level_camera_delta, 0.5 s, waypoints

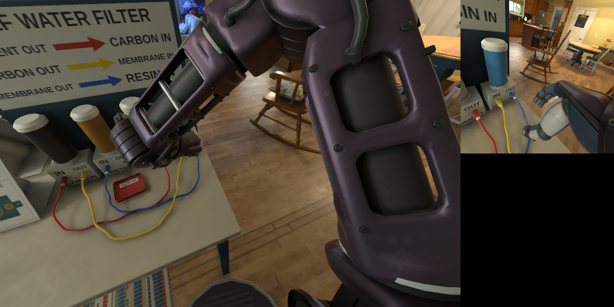R -133 318 317, -33 89 31, 68 0 73, 44, tips 13 11 104, 20 68 105, 5 68 105, -8 34 55, -18 33 50. Base. Camera 495, 0 72 69, 100 0 0

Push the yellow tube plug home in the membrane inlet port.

done
